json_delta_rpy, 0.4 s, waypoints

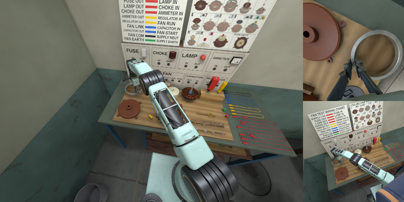R 590 396 56, -1 -2 -100, 75 66 -2, 13. Base. Camera -4 150 722, 61 12 -78, 19 -98 0

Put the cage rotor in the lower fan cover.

{"arm": {"position": {"x": -67.1, "y": -120.6, "z": 49.3}, "rotation": {"roll": 1.2, "pitch": -0.8, "yaw": 0.0}, "grip": 0.00}, "base": {"forward": -0.1, "left": 0.2, "turn_left": 0.0}}
